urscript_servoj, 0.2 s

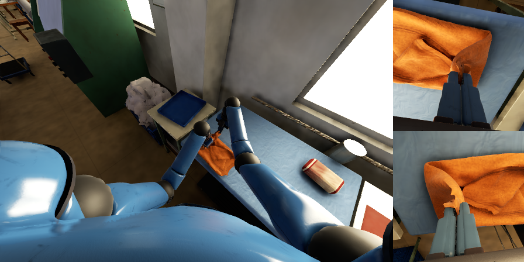R joints -13 38 64 9 -106 -129, 614 -55 979, -10 12 -99, -58 -81 -4, 6. L joints -24 11 106 0 -104 -12, 498 30 980, 21 -9 -97, 58 81 5, 5. Torso joints 767. Base. Head 10 55. Camera 101 13 1682, 56 10 -82, 18 -98 0
servoj([-0.2349, 0.6689, 1.1138, 0.1500, -1.8497, -2.2563]) # right
rq_move(240) # right
servoj([-0.4214, 0.1970, 1.8579, -0.0068, -1.8214, -0.2066]) # left
rq_move(242) # left
set_torso([0.767])
set_base([0.000, 0.000, 0.0000])
set_head([0.1760, 0.9608])

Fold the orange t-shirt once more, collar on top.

servoj([-0.2097, 0.6171, 1.1877, 0.1670, -1.8644, -2.2668]) # right
rq_move(236) # right
servoj([-0.4733, 0.1745, 1.8670, -0.0391, -1.7925, -0.1768]) # left
rq_move(255) # left
set_base([0.000, 0.000, 0.0002])
